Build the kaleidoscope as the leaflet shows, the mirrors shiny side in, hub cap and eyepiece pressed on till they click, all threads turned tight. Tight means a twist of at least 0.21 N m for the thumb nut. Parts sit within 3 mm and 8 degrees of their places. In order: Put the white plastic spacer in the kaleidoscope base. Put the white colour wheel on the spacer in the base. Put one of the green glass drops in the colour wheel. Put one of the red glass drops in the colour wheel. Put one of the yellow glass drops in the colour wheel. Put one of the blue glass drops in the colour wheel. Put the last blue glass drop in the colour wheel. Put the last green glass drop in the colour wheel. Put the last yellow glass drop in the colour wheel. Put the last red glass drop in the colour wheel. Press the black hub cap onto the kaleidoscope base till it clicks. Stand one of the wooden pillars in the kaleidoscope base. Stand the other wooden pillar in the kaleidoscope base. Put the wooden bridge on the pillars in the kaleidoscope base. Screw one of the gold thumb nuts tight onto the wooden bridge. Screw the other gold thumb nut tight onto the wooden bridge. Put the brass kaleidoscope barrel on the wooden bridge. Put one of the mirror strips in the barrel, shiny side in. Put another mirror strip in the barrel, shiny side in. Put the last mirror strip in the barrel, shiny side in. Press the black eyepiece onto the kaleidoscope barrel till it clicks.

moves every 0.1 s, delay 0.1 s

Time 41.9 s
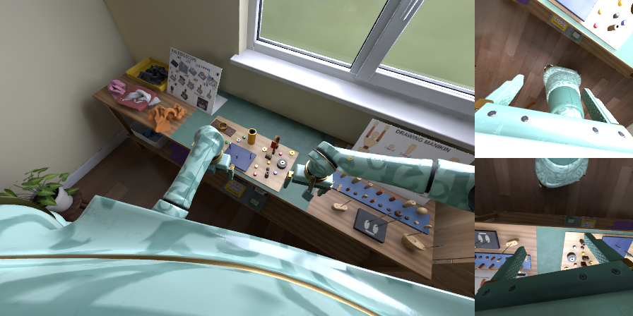C558 R561661319500600500403500525110e608569278 L481664335500600499597500475110e454612269 E514559

hold
R501496500 L497500498
R502491500 L492500495
R504481501 L484499489
R506469502 L474499483
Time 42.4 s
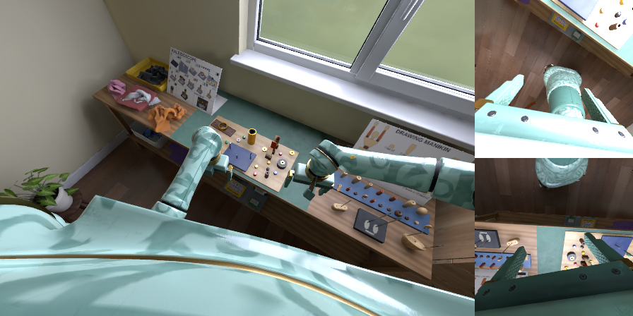C558 R561658319500600500403500525110e608568278 L479664334500600499597500475110e453612268 E514559

R508460503 L466500478
R509454504 L460500475
R510452504 L458500473
R510451504 L458501473
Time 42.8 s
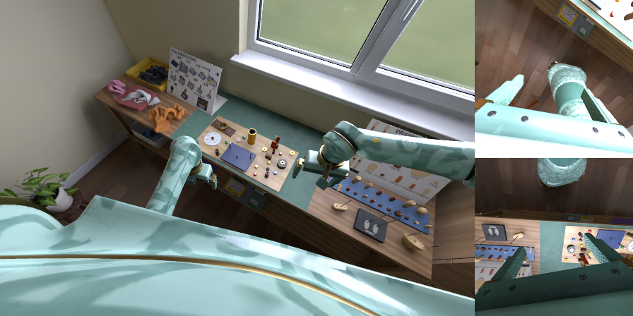C558 R566638321500600500403500525110e616555277 L462664323500600499597499475110e442613254 E514559

R511451504 L460501475
R512451505 L465500477
R518454508 L473500482
R526459511 L481500488
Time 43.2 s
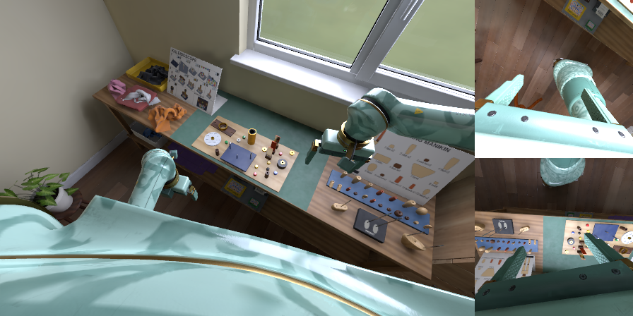C558 R571618323500600500403500525110e621542275 L447664313500600499597499475110e432611243 E514559

R535470515 L490500494
R541483517
R542493518
R540497517
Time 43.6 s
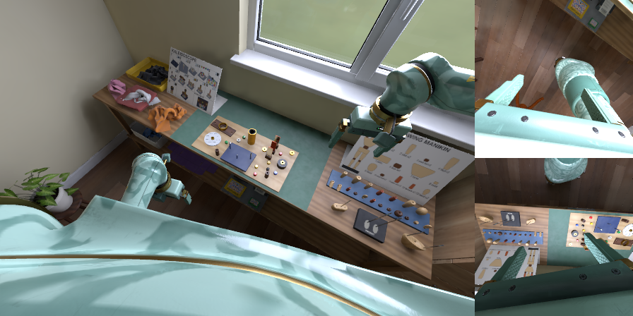C558 R585609329500600500403500525110e624537272 L444664312500600499597500475110e430611242 E514559

R531499513
R520499508
R510500504
R504500501
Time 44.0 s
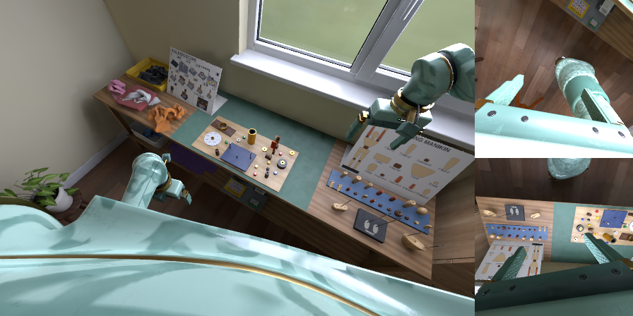C558 R597609334500600499403500525110e625536270 L445664312500600499597500475110e430611242 E514559

hold
hold
hold
B501502500
B503506500
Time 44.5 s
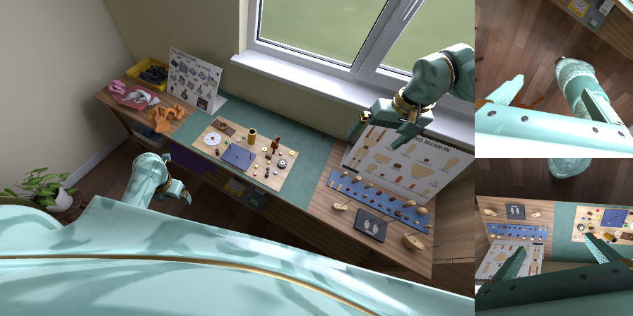C558 R597609334500600500403500525110e625536270 L444664312500600499597500475110e429611242 E514559

B507512500
B510519499
B513525499
L498500501 B517531499
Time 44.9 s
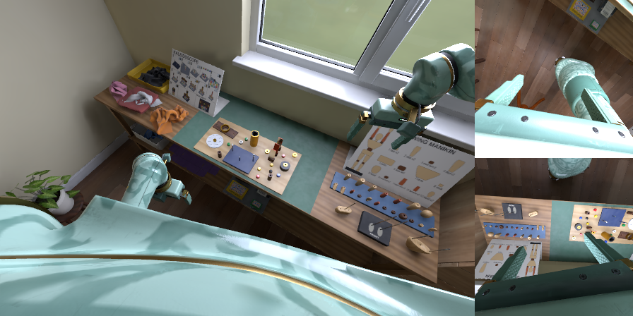C558 R597609334500600500403500525110e625536270 L444664312500600499597500475110e429611242 E514559

B520536499
B523541499
B525546499
B527550498
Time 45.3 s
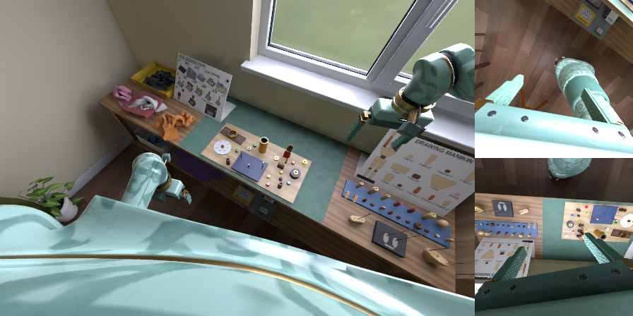C558 R597609334500600500403500525110e625536270 L444664312500600499597500475110e429611242 E514559

B529553498
B530556498
B531559498
B533560498
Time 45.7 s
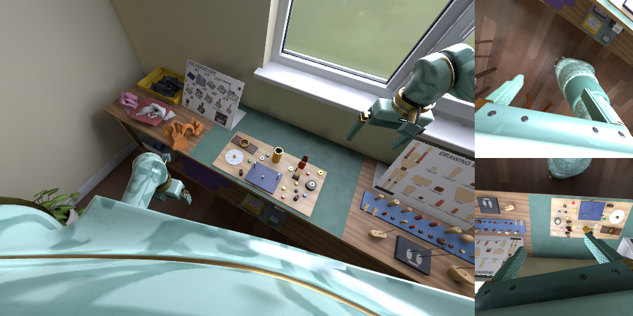C558 R597609334500600500403500525110e628536268 L444664312500600499597500475110e432611239 E514559

B533560499
B533560498
B532559498
B531557498
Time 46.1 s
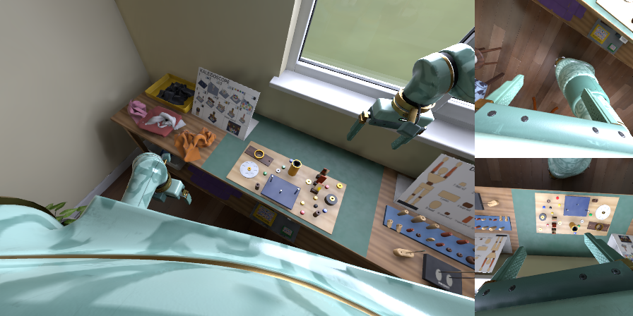C558 R598609334500600500403500525110e628536268 L445664312500600499597500475110e433611239 E514559

B530556498
B529553499
B527550499
B525546499
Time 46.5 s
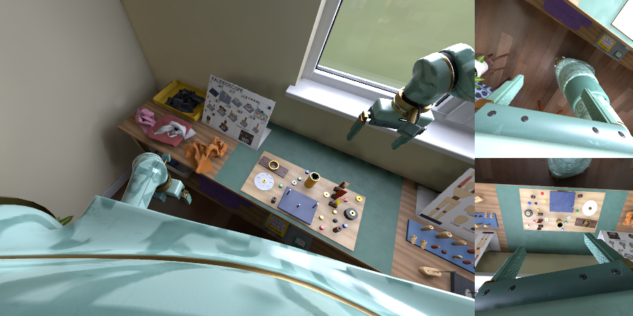C558 R598609334500600500403500525110e626536270 L445664312500600499597500475110e430611241 E514559

B522541498
B519536499
B517530499
B514524499
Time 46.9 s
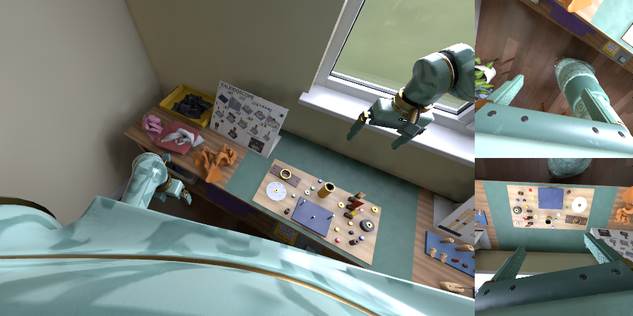C558 R598609334500600500403500525110e626536270 L445664312500600499597499475110e430611241 E514559

B510518500
B506513500
hold
R501499498
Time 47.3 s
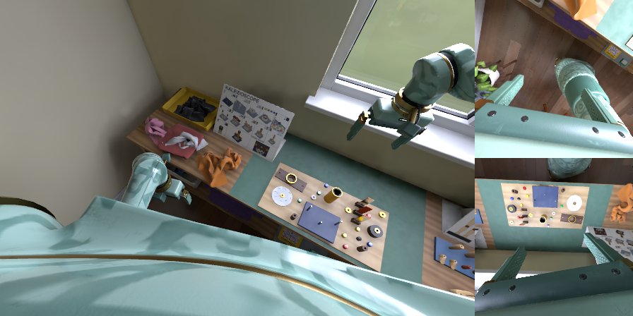C558 R598609334500600499403501525110e626536270 L445664312500600499597499475110e430611241 E514559

hold
hold
hold
hold
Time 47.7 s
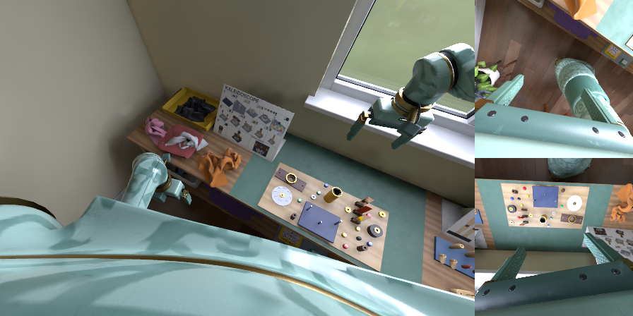C558 R597609334500600500403500525110e625536270 L444664312500600499597500475110e429611242 E514559

hold
hold
hold
hold
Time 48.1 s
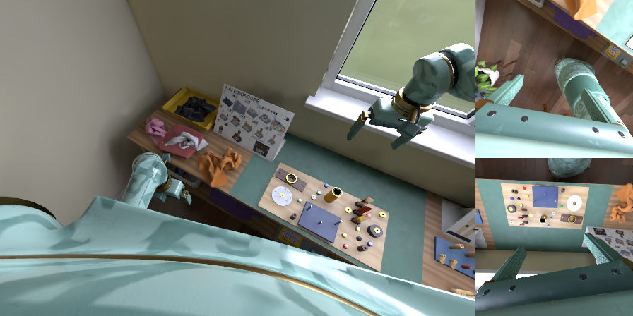C558 R598609334500600500403500525110e625536270 L444664312500600499597500475110e430611242 E514559

hold
R499501500 L500501500
R500504499e500504500 L500504499e501505500
R500508499e500508500 L500508499e501509500
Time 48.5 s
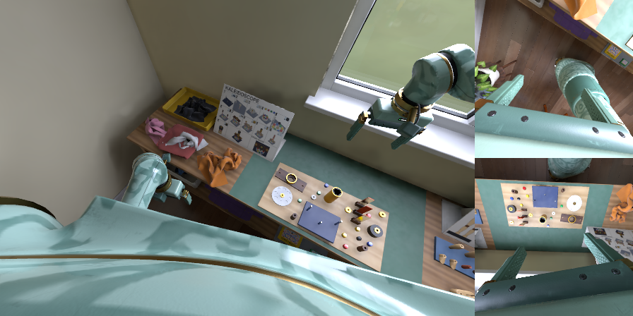C558 R598609334500600500403500525110e625536270 L445664312500600499597500475110e430611242 E514559

R500512500e500511500 L500512500e502513500
R500515500e500514501 L500515500e502516500
R500518500e500518500 L499518500e501520500
R500521500e501522500 L499522500e501522500
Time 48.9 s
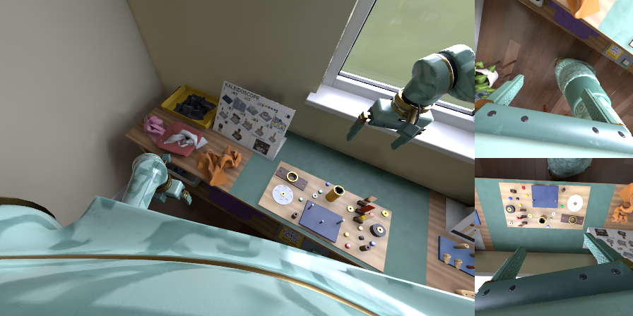C558 R598609334500600500403500525110e625535270 L445664311500600499597500475110e430610241 E514559

R500525500e500523501 L500525500e500522500
R500527499e500524501 L500527500e500521500
R500525500e500523501 L500525499e500520500
R500521500e501521501 L500521499e500520500
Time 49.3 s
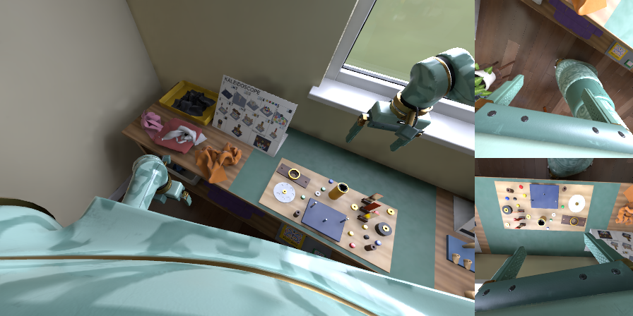C558 R597611334500600499403500525110e625535270 L444666311500600499597500475110e430610241 E514559

R500520500e501520501 L500520499e500521500
R500520499e501520501 L500520500e501521500
R500520499e501520501 L500520500e501521500
R500520500e501521501 L500520500e501521500
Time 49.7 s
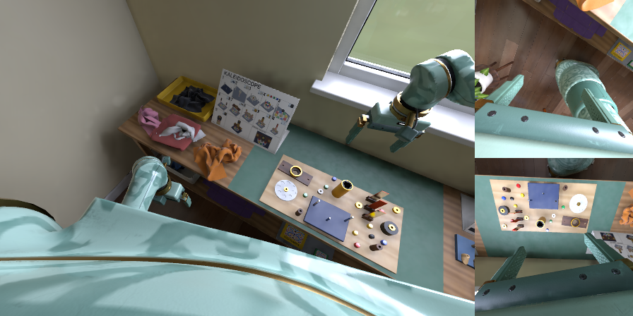C558 R597611333500600500403500525110e625535269 L444666310500600499597500475110e430610240 E514559

R500522500e501522501 L499521500e501521500
R500521500e501522501 L499521500e501521500
R500521500e501521501 L500521500e500520500
R499521499e501521501 L500521499e500520500
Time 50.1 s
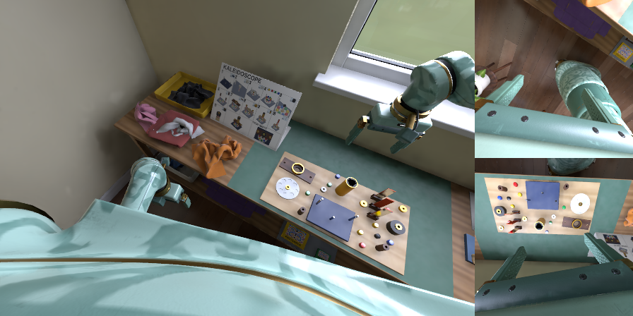C558 R597611332500600500403500525110e626535269 L444666309500600499597500475110e430609239 E514559

R499520499e502520501 L500520499e500520500
R500519500e502520501 L500519500e501520501
R500519500e502520502 L500519500e501520501
R500520500e502520502 L500519500e501520501
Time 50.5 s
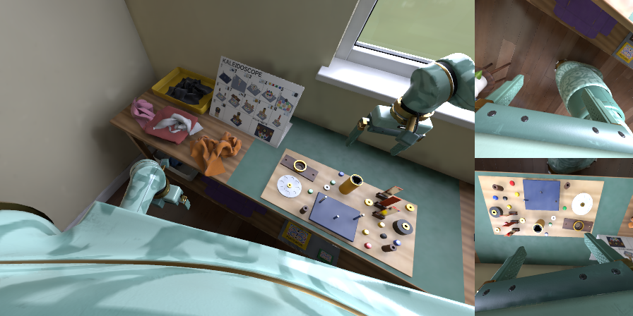C558 R597611330500600500403500525110e626535268 L443666308500600499597500475110e430609237 E514559

R500522500e502522502 L500522499e500520500
R500521500e502522502 L500521500e500520500
R500519499e502521501 L500520500e501520501
R500520499e502521502 L500520500e501520501
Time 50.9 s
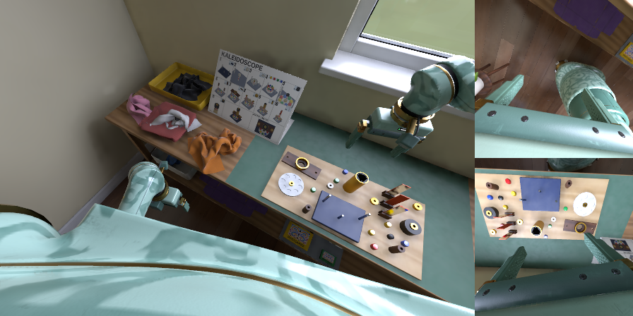C558 R596611328500600500403500525110e627536266 L443666305500600499597500475110e430610235 E514559

R500520500e502521502 L500520499e501520500
R500521500e502521502 L500521500e500520501
R500521500e503521502 L500521500e500520501
R500521500e503522502 L500520500e501520501
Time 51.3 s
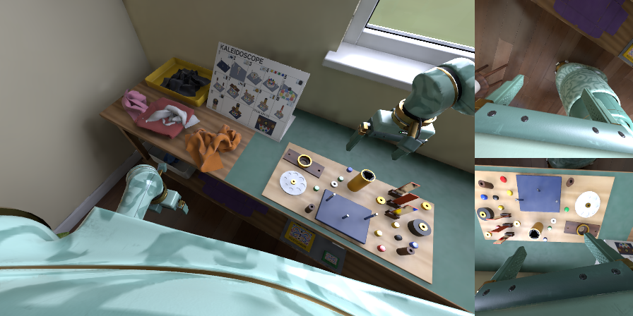C558 R595611326500600500403500525110e627536264 L442666303500600499597500475110e429609233 E514559

R500522499499500500500e503523502 L500521499e501520500
R500520499e503521502 L500521500e500520501
R500521500e503522502 L500522500e500520501
R500520500e504521501 L500520500e500519501
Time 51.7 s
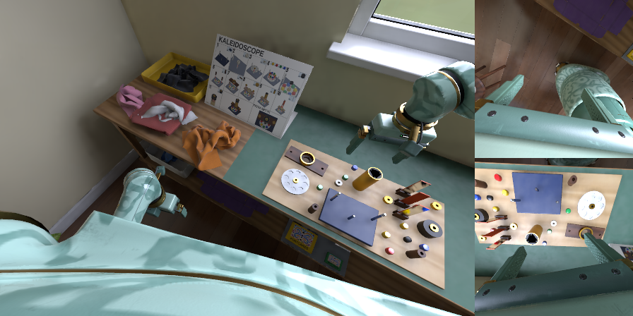C558 R595610323500600499403500525110e628536262 L442666300500600499597500475110e429609230 E514559

R500520500e504522501 L500520499e500519500
R500520500e504522501 L500520499e500520501
R499520500e504522501 L500520500e501520501
R499517499e505520501 L500518500e501519501
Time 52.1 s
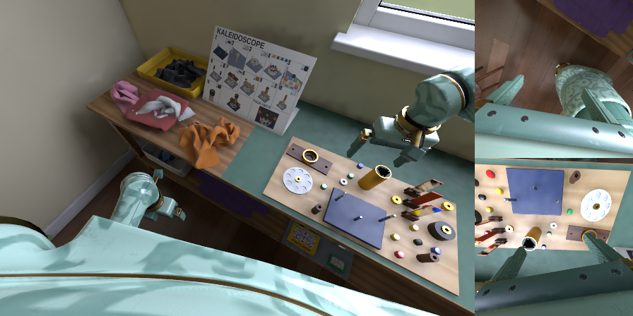C558 R594610320500600499403501525110e628535260 L441665297500600499597500475110e428607227 E514559

R500513500e505518500 L500515500e501518500
R500511500501500500500e504514500 L500511500e501514500
R500507500e502509500 L500507500e500508500
Le500503500
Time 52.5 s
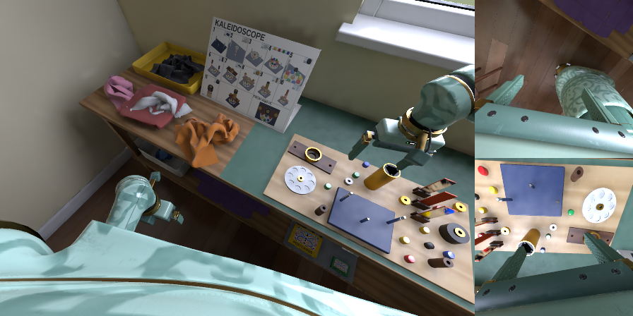C558 R593608317500600500403500525110e630535257 L440663294500600499597500475110e427607224 E514559

hold
R500501499
hold
hold
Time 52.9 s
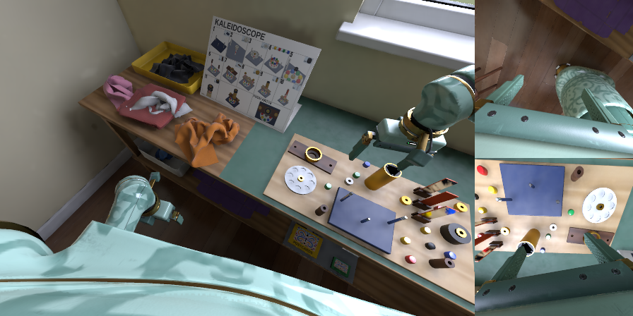C558 R593608317500600500403500525110e630536257 L440663294500600499597500475110e428607224 E514559

hold
E490499
E467495
E435491
E402486
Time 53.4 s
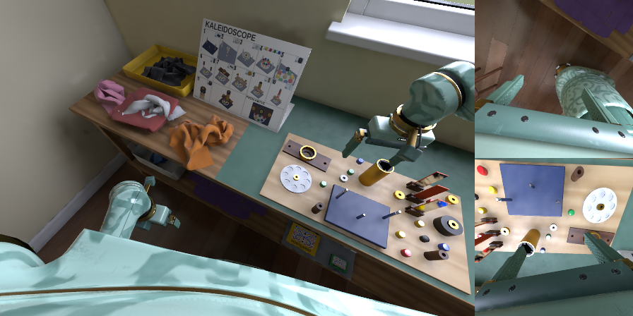C557 R587608323500600500402500518110e628536266 L436663290500600499598500482110e429607218 E510558

E374483
E357481
E352480
E359481
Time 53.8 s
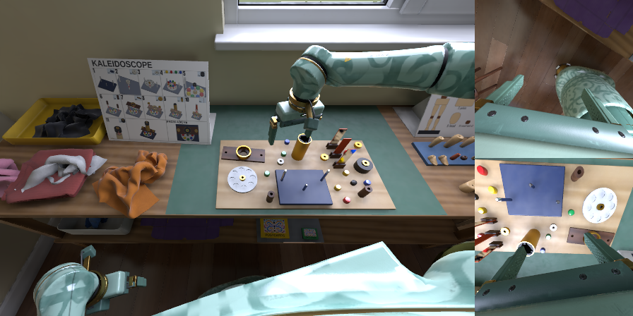C553 R533609353500600500406500466110e597537324 L419664248501600499594500534110e448608183 E480554

E377483
E407487
E443492
hold
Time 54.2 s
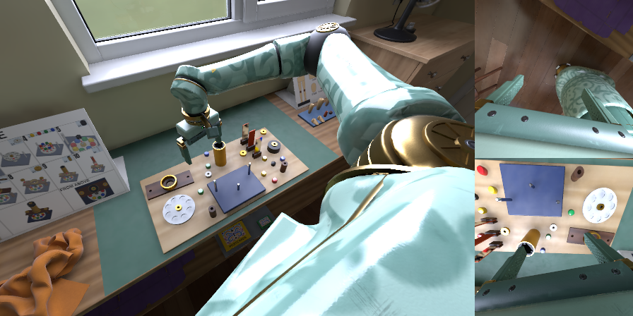C549 R469610352500600500436500423110e539538359 L425665204501600500564500577110e483609162 E450550

hold
hold
hold
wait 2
R500500500500504500500
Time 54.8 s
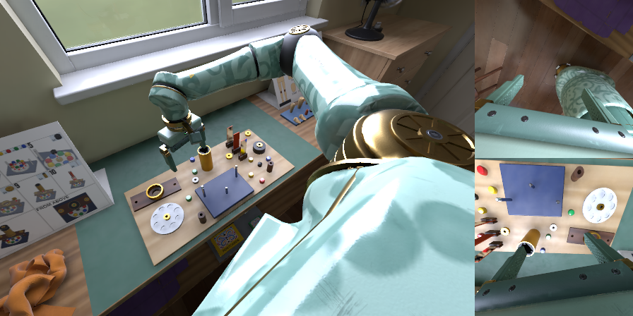C549 R465610350500600500439500421110e534538360 L426665201501600500561500579110e486609161 E448549

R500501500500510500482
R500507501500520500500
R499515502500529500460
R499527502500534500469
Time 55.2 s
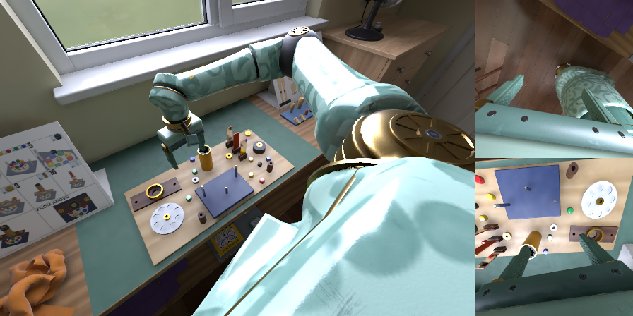C549 R465612351500600500424500435077e534540360 L426665201501600500561500579110e486609161 E448549

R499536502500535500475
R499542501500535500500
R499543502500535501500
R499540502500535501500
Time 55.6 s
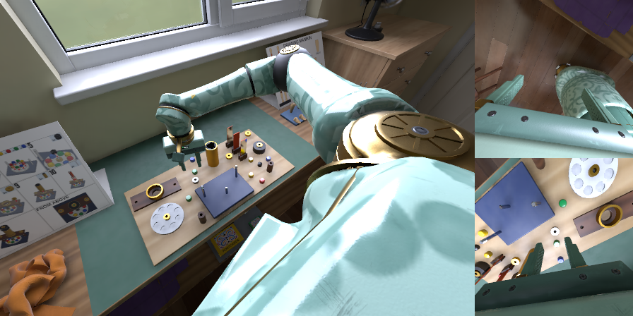C549 R464626351501600500403501475040e532548359 L426665201501600500561500579110e486609161 E448549

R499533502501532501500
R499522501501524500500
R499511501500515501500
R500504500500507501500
